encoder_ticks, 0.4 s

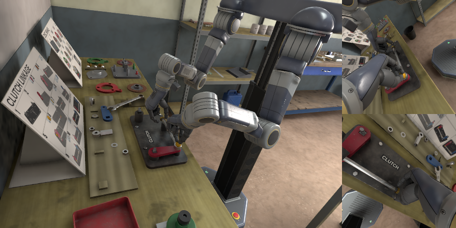R joints -18 30 -15 83 2 -103 34, 437 -1 43, -45 1 -89, 89 -2 -45, 14, tips 15 26 125, 15 67 125, 7 43 74, -10 40 66, -21 39 60. L joints 34 28 -27 87 54 -110 -81, 434 183 71, 1 -3 -100, 2 100 -3, 0, tips 15 -42 123, 24 -56 126, 6 -54 122, -10 -41 60, -22 -41 54. Torso joints 659. Base. Camera 743 694 527, -38 -77 -51, -92 36 15
1840,2384,1873,2993,2072,877,2437,14,15,26,125,15,67,125,7,43,74,-10,40,66,-21,39,60,2432,2362,1737,3038,2666,802,1132,0,15,-42,123,24,-56,126,6,-54,122,-10,-41,60,-22,-41,54,659,0,0,2048

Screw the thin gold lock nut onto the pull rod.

1830,2165,1778,3196,1790,1124,2530,12,15,27,125,15,67,126,6,43,73,-10,40,66,-21,39,60,2432,2360,1734,3024,2659,810,1123,0,16,-44,122,23,-51,124,6,-56,125,-10,-41,60,-21,-41,54,659,0,0,2048
